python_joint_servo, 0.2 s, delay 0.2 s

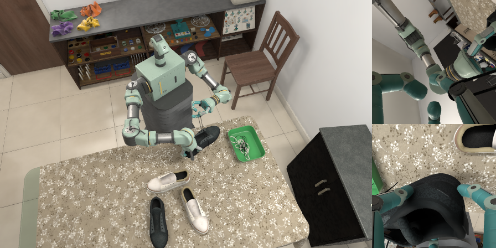R joints 105 38 -100 94 -99 96 -10, 517 -161 245, -5 21 -98, -83 -55 -7, 88, tips 0 -45 146, 42 25 147, -53 30 146. L joints 48 18 -26 121 110 -69 -9, 427 -63 414, 3 -100 0, 22 0 -97, 10, tips 0 0 147, 16 -10 109, -17 -9 108. Torso joints 337. Base. Camera 994 -568 1564, -41 32 -85, 64 77 -1
right.servo_j([1.828, 0.663, -1.745, 1.634, -1.721, 1.684, -0.173])
right.gripper.move(0.088)
right.move_thumb(0.000, -0.045, 0.146)
right.move_index(0.042, 0.025, 0.147)
right.move_middle(-0.053, 0.030, 0.146)
left.servo_j([0.844, 0.306, -0.451, 2.110, 1.924, -1.202, -0.159])
left.gripper.move(0.010)
left.move_thumb(0.000, 0.000, 0.147)
left.move_index(0.016, -0.010, 0.109)
left.move_middle(-0.017, -0.009, 0.108)
torso.move(0.337)
base.move(0.000, 0.000, 0.000)

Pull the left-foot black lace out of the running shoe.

right.servo_j([1.830, 0.660, -1.748, 1.637, -1.728, 1.685, -0.160])
right.gripper.move(0.073)
right.move_thumb(-0.001, -0.022, 0.140)
right.move_index(0.017, 0.013, 0.141)
right.move_middle(-0.019, 0.005, 0.139)
left.servo_j([0.874, 0.319, -0.456, 2.150, 1.907, -1.196, -0.101])
left.gripper.move(0.011)
left.move_thumb(0.000, -0.003, 0.146)
